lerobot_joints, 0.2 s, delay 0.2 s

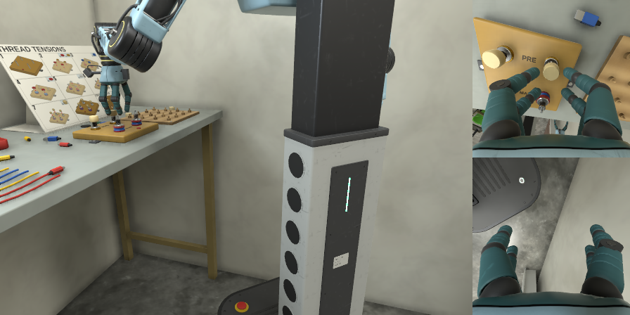R joints -12 5 -13 26 -52 -2 90, 134 -261 528, 22 -1 -98, 88 -42 20, 112, tips 19 -66 131, 19 66 131, -19 66 131, -19 -66 131. L joints 4 33 6 95 33 -101 146, 418 416 908, 0 0 -100, 85 -52 0, 34, tips 19 25 131, 19 -25 131, -19 -24 131, -19 25 131. Torso joints 829. Base. Camera -653 503 1076, 86 -40 -31, -42 -91 -1
{"right_j1.pos": -11.6, "right_j2.pos": 5.3, "right_j3.pos": -12.7, "right_j4.pos": 25.6, "right_j5.pos": -51.5, "right_j6.pos": -1.5, "right_j7.pos": 90.3, "right_grip.pos": 100, "right_thumb_x.pos": 18.6, "right_thumb_y.pos": -65.9, "right_thumb_z.pos": 131.1, "right_index_x.pos": 18.6, "right_index_y.pos": 65.7, "right_index_z.pos": 131.2, "right_middle_x.pos": -18.6, "right_middle_y.pos": 65.7, "right_middle_z.pos": 131.2, "right_ring_x.pos": -18.6, "right_ring_y.pos": -65.8, "right_ring_z.pos": 131.2, "left_j1.pos": 4.3, "left_j2.pos": 32.7, "left_j3.pos": 6.1, "left_j4.pos": 94.7, "left_j5.pos": 32.8, "left_j6.pos": -101.5, "left_j7.pos": 146.1, "left_grip.pos": 30, "left_thumb_x.pos": 19.0, "left_thumb_y.pos": 25.0, "left_thumb_z.pos": 131.1, "left_index_x.pos": 18.6, "left_index_y.pos": -24.8, "left_index_z.pos": 130.8, "left_middle_x.pos": -18.6, "left_middle_y.pos": -24.4, "left_middle_z.pos": 130.7, "left_ring_x.pos": -18.6, "left_ring_y.pos": 24.7, "left_ring_z.pos": 130.6, "t1.pos": 829.2, "forward.pos": 0.0, "left.pos": 0.0, "turn_left.pos": 0.0}

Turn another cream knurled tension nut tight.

{"right_j1.pos": -11.7, "right_j2.pos": 5.4, "right_j3.pos": -13.1, "right_j4.pos": 25.8, "right_j5.pos": -51.4, "right_j6.pos": -1.7, "right_j7.pos": 90.5, "right_grip.pos": 100, "right_thumb_x.pos": 18.6, "right_thumb_y.pos": -65.8, "right_thumb_z.pos": 131.2, "right_index_x.pos": 18.6, "right_index_y.pos": 65.7, "right_index_z.pos": 131.2, "right_middle_x.pos": -18.6, "right_middle_y.pos": 65.7, "right_middle_z.pos": 131.2, "right_ring_x.pos": -18.6, "right_ring_y.pos": -65.7, "right_ring_z.pos": 131.2, "left_j1.pos": 6.5, "left_j2.pos": 27.6, "left_j3.pos": 8.6, "left_j4.pos": 93.5, "left_j5.pos": 26.6, "left_j6.pos": -103.4, "left_j7.pos": 166.9, "left_grip.pos": 30, "left_thumb_x.pos": 19.0, "left_thumb_y.pos": 25.2, "left_thumb_z.pos": 131.1, "left_index_x.pos": 18.6, "left_index_y.pos": -24.6, "left_index_z.pos": 130.8, "left_middle_x.pos": -18.6, "left_middle_y.pos": -24.5, "left_middle_z.pos": 130.7, "left_ring_x.pos": -18.6, "left_ring_y.pos": 24.8, "left_ring_z.pos": 130.6, "t1.pos": 829.2, "forward.pos": 0.0, "left.pos": 0.0, "turn_left.pos": 0.0}
